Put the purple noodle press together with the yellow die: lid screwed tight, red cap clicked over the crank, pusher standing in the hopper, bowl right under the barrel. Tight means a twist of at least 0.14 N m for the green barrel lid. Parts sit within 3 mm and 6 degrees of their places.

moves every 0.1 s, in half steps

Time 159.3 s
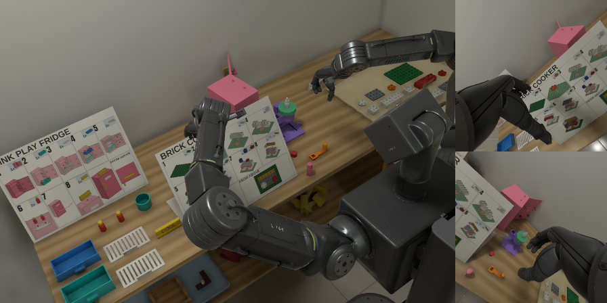C545 R551715528501600500445500584039t513514605i520565605m506565605r492534555l482533550e640673507 L463706473500600500555500416081t513510603i518411604m503410605r489410602l476412586e477664377

R525516477500490500500e530504493
R529552472500486500500e534520501
R518590485e518534515
R499614504e493538525
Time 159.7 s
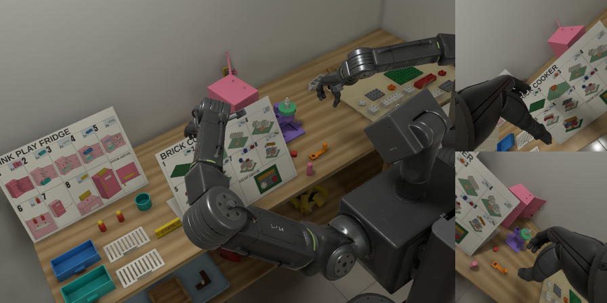C545 R554722525500600500440500580039t513514605i520565605m506565605r492534555l482533550e645675507 L464706473500600500555500416081t513510603i518411604m503410605r489410602l476412586e477664377

R483626519500500500500e469538534
R474630527500504500500e454536535
R471628528500506500500
R471628528500508500500
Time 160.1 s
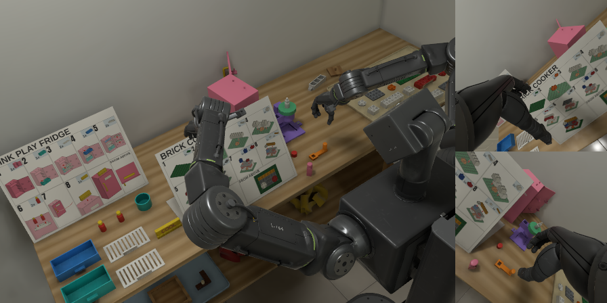C545 R551740528501600500441500580039t513513605i520565605m506565605r492534555l482533550e639681512 L463706473500600500555500416081t513510603i518411604m503410605r489410602l476412586e477664377

R474630525
R478632522502506501500
R484624516
R492608510e472574526
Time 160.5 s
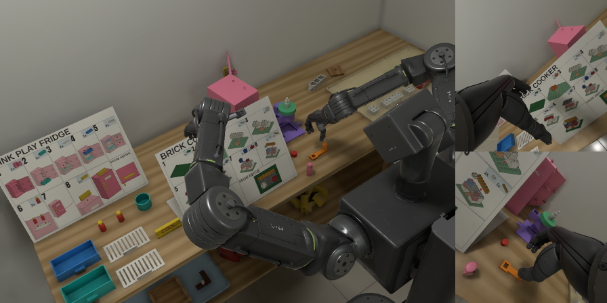C545 R547764533501600500444501583039t513513605i520565605m506565605r492534555l482533550e630691518 L463706473500600500555500416081t513510603i518411604m503410605r489410602l476412586e477664377

R497582503e485570520
R500558500e497554514
R502532501e495534507
R502514501
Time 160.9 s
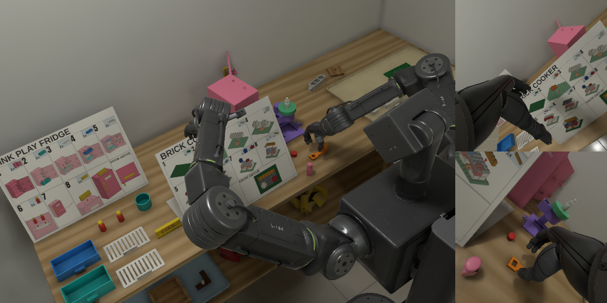C545 R546776533501600500444500583039t513513605i520565605m506565605r492534555l482533550e628700521 L463706473500600500555500416081t513510603i518411604m503410605r489410602l476412586e477664377

hold
hold
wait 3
R501510498499500502500
R499522496
